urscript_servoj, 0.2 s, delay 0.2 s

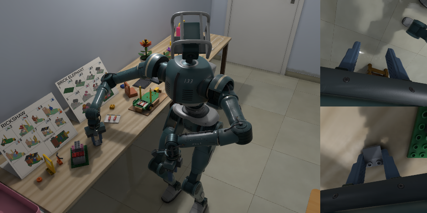R joints 48 58 -60 93 -111 84 144, 457 -344 16, 0 0 -100, 92 -39 0, 31. L joints 93 46 -104 104 89 -79 -16, 448 204 105, -1 2 -100, -96 -27 0, 50. Torso joints 379. Base. Camera 1216 755 1194, -63 -51 -59, -62 78 -2
servoj([0.8451, 1.0064, -1.0559, 1.6268, -1.9427, 1.4675, 2.5154]) # right
rq_move(183) # right
servoj([1.6173, 0.8021, -1.8238, 1.8209, 1.5467, -1.3706, -0.2835]) # left
rq_move(140) # left
set_torso([0.379])
set_base([0.000, 0.000, 0.0000])

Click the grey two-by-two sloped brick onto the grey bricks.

servoj([0.9347, 1.0318, -1.0262, 1.6655, -1.8812, 1.5745, 2.3490]) # right
rq_move(253) # right
set_base([0.000, 0.000, 0.0003])
